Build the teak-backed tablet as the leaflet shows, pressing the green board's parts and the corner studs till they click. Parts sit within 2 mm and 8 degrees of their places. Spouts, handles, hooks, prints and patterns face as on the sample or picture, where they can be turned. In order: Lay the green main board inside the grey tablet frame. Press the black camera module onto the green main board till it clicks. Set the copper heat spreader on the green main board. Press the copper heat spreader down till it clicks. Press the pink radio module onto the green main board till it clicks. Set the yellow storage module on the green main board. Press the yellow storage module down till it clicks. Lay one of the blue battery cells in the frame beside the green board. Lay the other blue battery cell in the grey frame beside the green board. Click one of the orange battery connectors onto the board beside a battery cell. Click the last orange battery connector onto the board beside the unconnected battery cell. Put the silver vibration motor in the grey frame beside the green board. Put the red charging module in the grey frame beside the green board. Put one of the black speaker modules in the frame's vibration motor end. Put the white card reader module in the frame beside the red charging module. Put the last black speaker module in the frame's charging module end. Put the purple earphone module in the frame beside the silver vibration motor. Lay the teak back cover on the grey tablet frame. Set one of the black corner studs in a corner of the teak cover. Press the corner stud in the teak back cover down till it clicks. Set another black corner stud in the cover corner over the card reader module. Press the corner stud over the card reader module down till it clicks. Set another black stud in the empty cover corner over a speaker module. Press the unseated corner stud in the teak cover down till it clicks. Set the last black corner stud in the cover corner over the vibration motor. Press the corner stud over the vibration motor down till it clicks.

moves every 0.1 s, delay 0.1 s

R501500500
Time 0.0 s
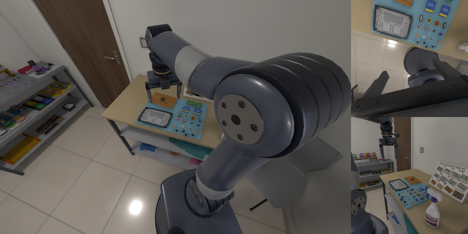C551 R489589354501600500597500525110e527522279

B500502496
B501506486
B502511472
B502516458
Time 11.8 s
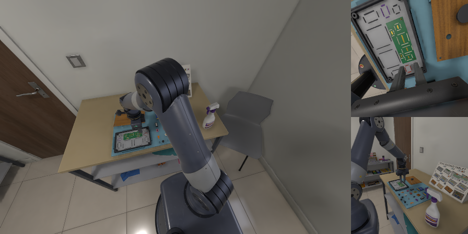C551 R451653357500600500480500598023e494538311

R548500512500504500500
R548501511500504500500
R548502511500504499500
R547504512501504499500
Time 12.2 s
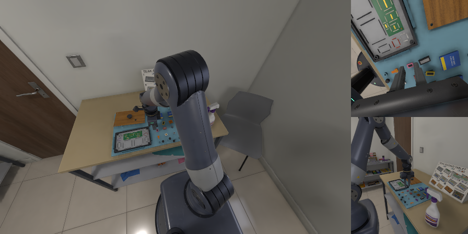C551 R474653363500600499487501599023e506534312

R545505511501504499500
R541505510500503500500
R531505507500502500500
R521504505500502500500
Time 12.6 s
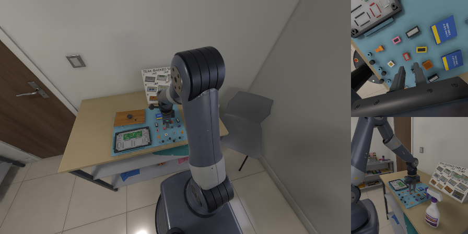C551 R492655367500600499492501600023e513534315

R511502502
R505500501
hold
hold
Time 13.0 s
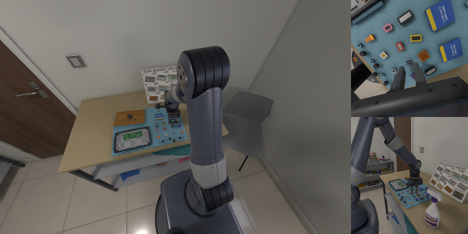C551 R496656368500600499493501600023e515534316

hold
hold
R500500499
hold
R500500499
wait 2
R500504499
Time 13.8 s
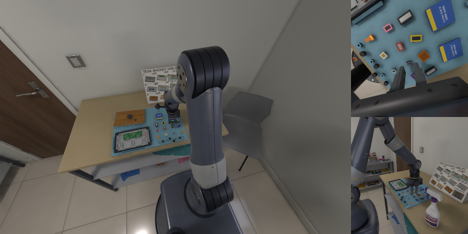C551 R496656368500600499493501600023e514534316

R500509499500501500500
R500511500
R501510500
R501507500
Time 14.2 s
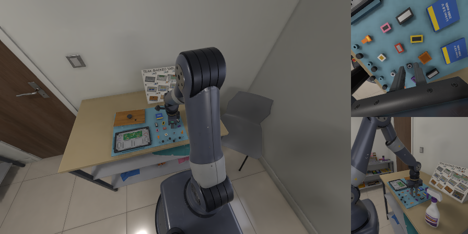C551 R496660368500600499494501600023e513535318

R501505500
hold
hold
R500499499500500500477
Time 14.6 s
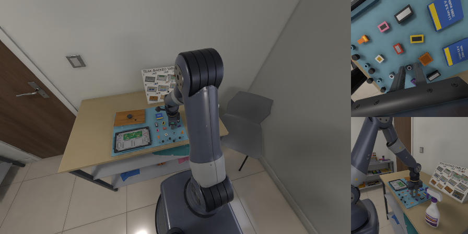C551 R496662368500600499494501600023e513536320

hold
hold
hold
hold
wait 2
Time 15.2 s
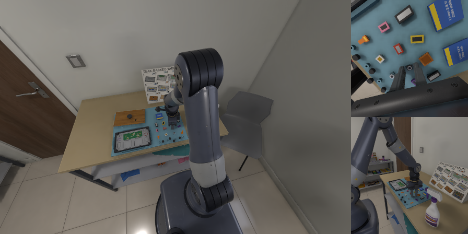C551 R496662368500600499494501600015e513536320

hold
R501499500
R501495500
R500490499
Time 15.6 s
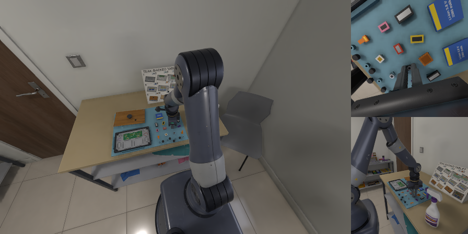C551 R496662368500600499494501600011e513536320

R495488498
R487489496500499500500
R475491493500498500500
R464492491500497500500
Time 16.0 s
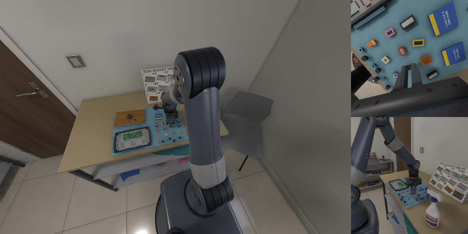C551 R491657367500600499493501600011e513535316

R455495489500497500500
R448497487500496500500
R447499486500496500500
R447499486500496501500
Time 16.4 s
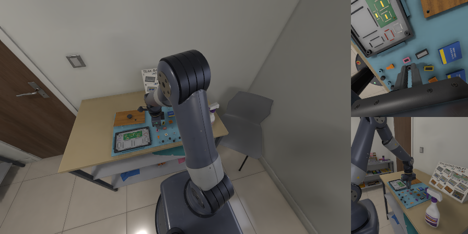C551 R471655362502600500488501599011e504535314

R447500486500496501500
R447501487500496501500
R446502487500496501500
R448501487500496501500
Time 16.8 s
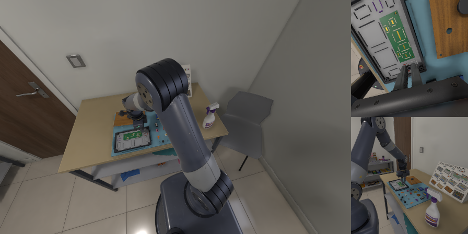C551 R448656357501600500482500598011e493539312

R453501488500496500500
R460502489500497500500
R471502492500498501500
R483500495
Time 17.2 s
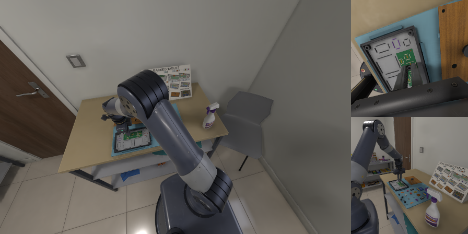C551 R427657352501600500477500597011e480547311

R494499498500499501500
R499499499
hold
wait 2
R501499500
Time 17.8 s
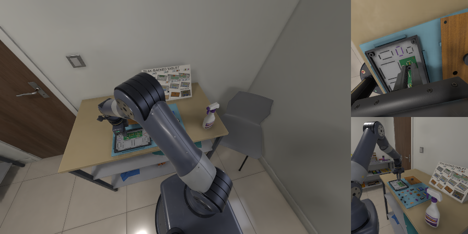C551 R425657351501600500476500597011e479547311

R502499501
hold
R501499500
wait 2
R500503499
R500508499
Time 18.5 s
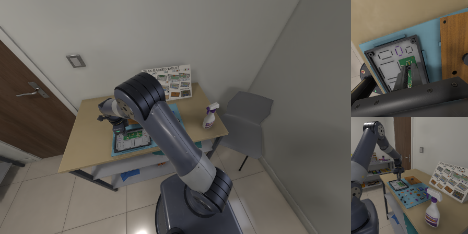C551 R425657351501600500476500597011e479547311

R500509499
R501508499
R501506499
R501506500
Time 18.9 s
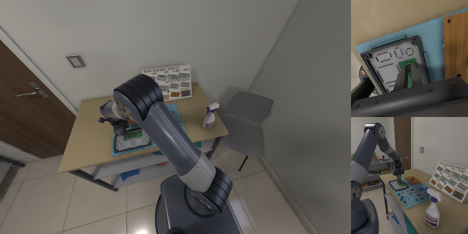C551 R425661351501600500476500597011e478549312

R501505500
R501508499
R502509499
R502511499
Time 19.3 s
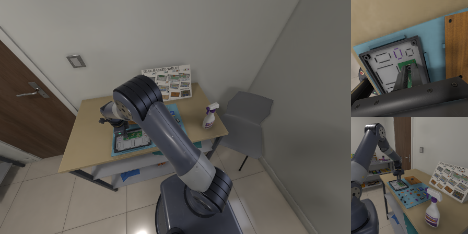C551 R424662351500600501476500597011e477550312

hold
hold
R502505499
R501500499499500499510
R501499499499500499507
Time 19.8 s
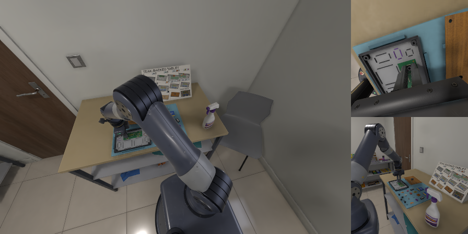C551 R424662351500600500476500597011e477550312

hold
hold
R501498500
R501494500
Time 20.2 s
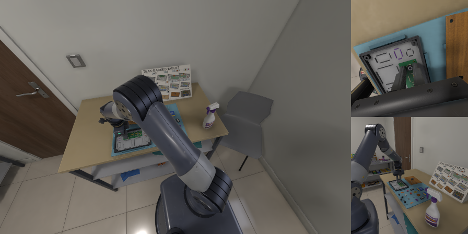C551 R425662351501600500476501597018e477550312

R502488500500500501516
R506485502
R512484504
R521485508500499500500
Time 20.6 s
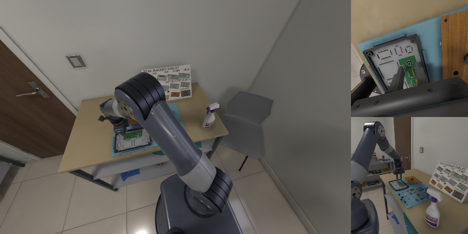C551 R426657352500600500476501597033e479548311

R531486512500497500500
R539490515500496500500
R543496517500496499500
R545499518500496499500
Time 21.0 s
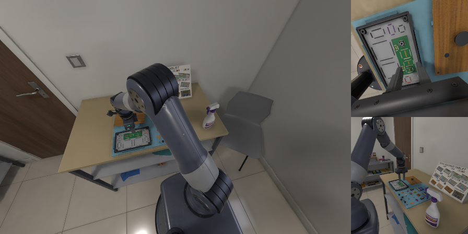C551 R440652357500600499472501596034e487542311

R546499518501497500500
R546499518501497500500
R546499518500496500500
R545501518500496500500
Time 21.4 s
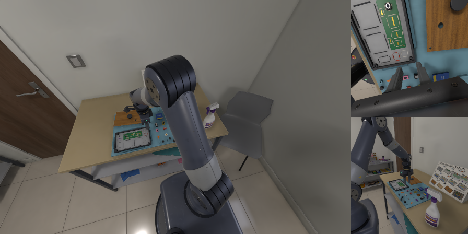C551 R462652366500600500466500594034e499538315

R546502518500496499500
R545504517500496499500
R545505517500496500500
R541506516500497500500
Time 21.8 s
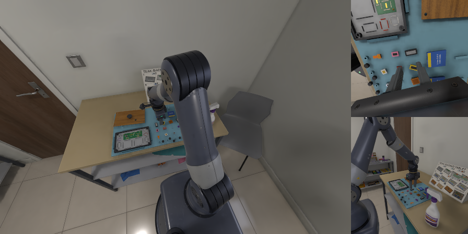C551 R481654374500600499460501592034e508537319

R535506513500497500500
R524504509
R515503506501499499500
hold
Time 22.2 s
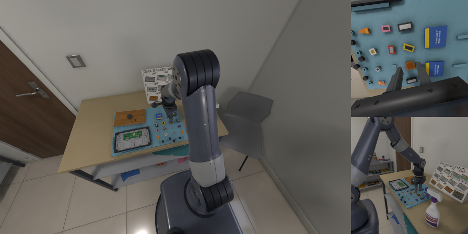C551 R492656378500600499457501590034e512538322

R502500500
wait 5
R500500499
hold
hold
hold
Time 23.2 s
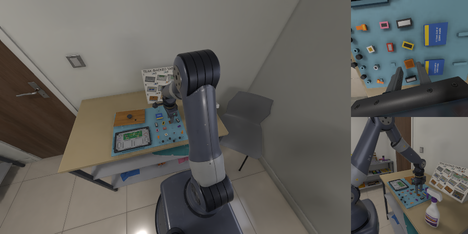C551 R493657378501600500457501590034e512538322

R501504499
R501509499
R501510499
R500509500500500501500
R500507500
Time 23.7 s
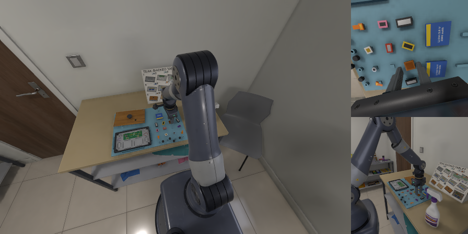C551 R493660378501600500457501590034e511540324

R501505500
hold
hold
R500499499500500500479
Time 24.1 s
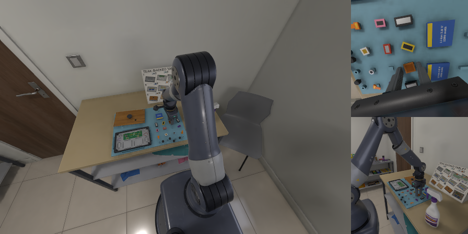C551 R493662378500600499457501590034e511540325

hold
hold
hold
hold
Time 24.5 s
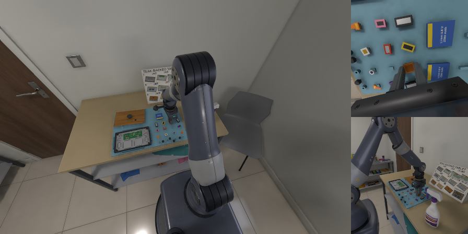C551 R493662378500600499457501590024e511540325

R501494500
R500489499
R496488497
R489490495500501500500
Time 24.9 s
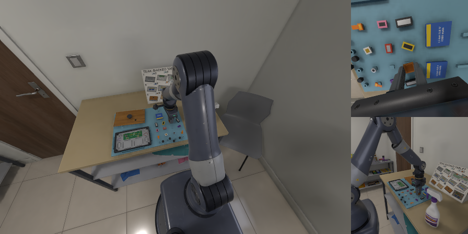C551 R492659378500600500457500590024e512539324

R479490491500502500500
R469491487500503500500
R461495483500504500500
R456498481500504500500
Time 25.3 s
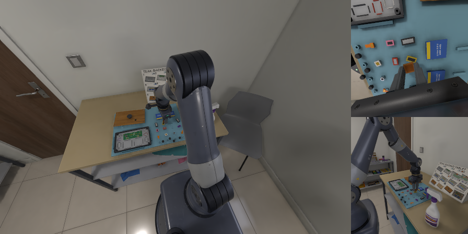C551 R482656374501600500460501592024e508538320

R454499480500504501500
R454499480500504501500
R454500480500505501500
R454500480500505500500
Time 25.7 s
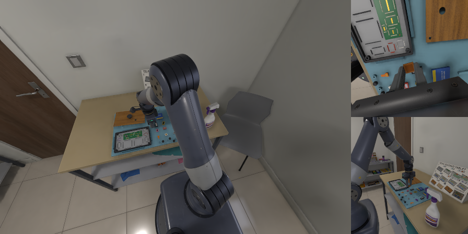C551 R461655366501600500466500594024e499539316

R455501480499504500500
R456501481500504501500
R459502482500504501500
R465501485500503501500
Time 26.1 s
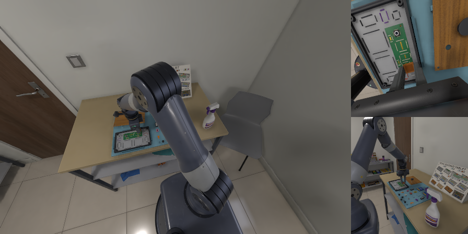C551 R439656357501600500473500596024e487543312

R476501489500502500500
R486500493500501500500
R494500497
hold
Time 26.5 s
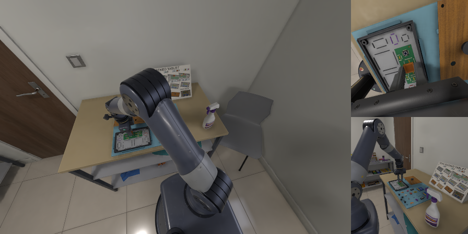C551 R432657353501600500475500597024e483545311

hold
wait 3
R502499500
hold
hold
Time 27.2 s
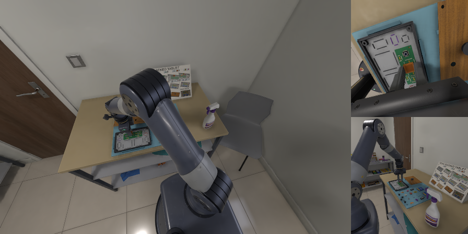C551 R432657353501600500475500597024e483545311

hold
R500504500
R500508501
R500509500
R501508500
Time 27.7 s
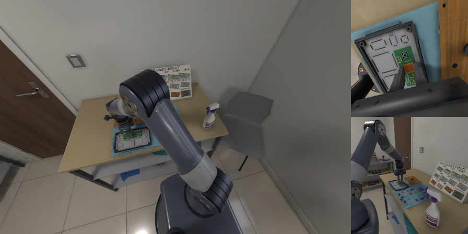C551 R432660354501600500475500597024e481547312

R501507500
R501506500
R501506499
R502510499
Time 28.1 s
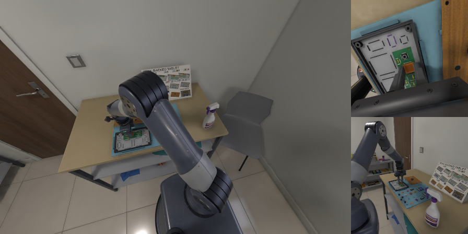C551 R431662354501600500475500597024e481547313

R502513499
R502514499
hold
hold
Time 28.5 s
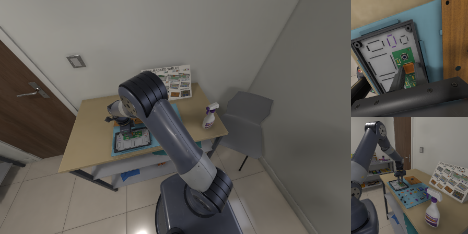C551 R431662354500600500475500597024e480548314

R502507499
R502501499499500500510
R501499499499500500507
hold
R501499500
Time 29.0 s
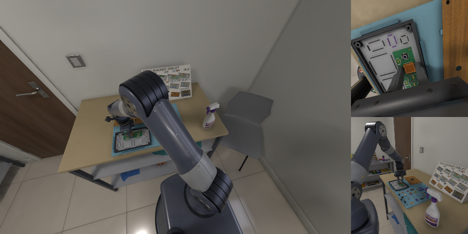C551 R432662354501600499475501597031e481548313

hold
R501495500
R501492500
R501493500
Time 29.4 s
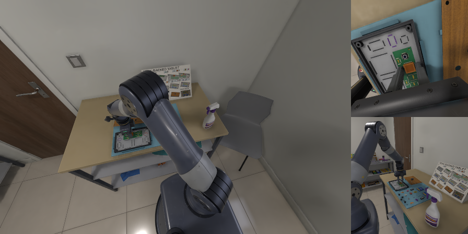C551 R432661354501600499475501597031e481547313

R501496500
hold
hold
R501500499500500500483
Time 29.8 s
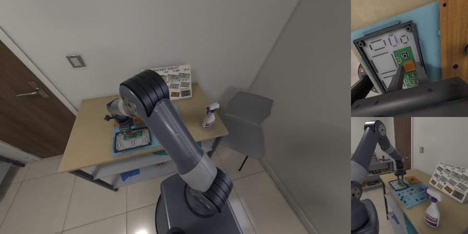C551 R432660354500600499475501597031e482547313

hold
hold
hold
hold
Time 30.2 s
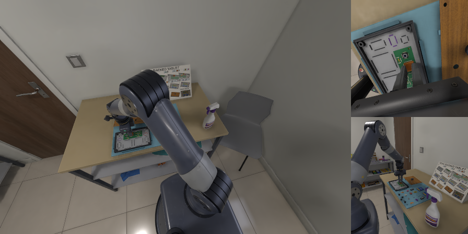C551 R432660354501600499475501597014e482547313

R501502500
R501505500
R502508500
R502510499
R503514499
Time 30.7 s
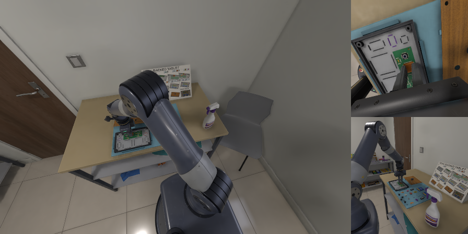C551 R431661354500600500475500597014e481547313

R503517498
R503519499
R503521498
R503522498
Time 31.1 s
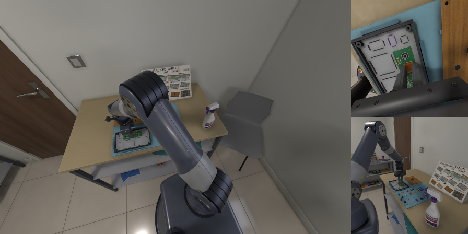C550 R431662354500600500475500597014e480548314

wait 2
R502511499
R501501500
R501494500
R502489500501500500516
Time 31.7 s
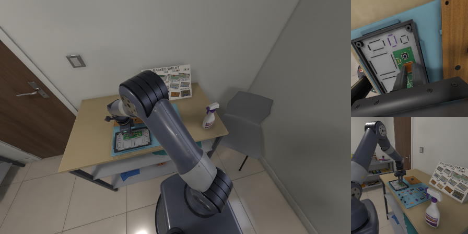C551 R432661354501600499475501597014e481547313

R506485501
R512484501
R522485504
R531487506
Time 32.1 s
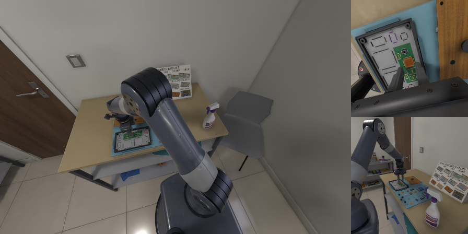C551 R434656354501600500475500597030e484544311

R538493507
R543498508
R545503508500501500500
R545505509
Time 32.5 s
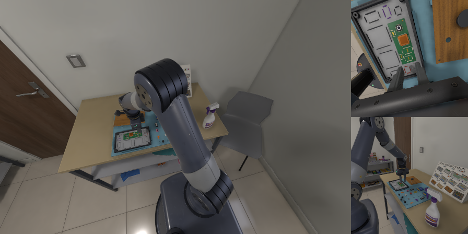C551 R449653357501600500475500597030e493538311

R541506508
R536506506
R525505504
R515503503
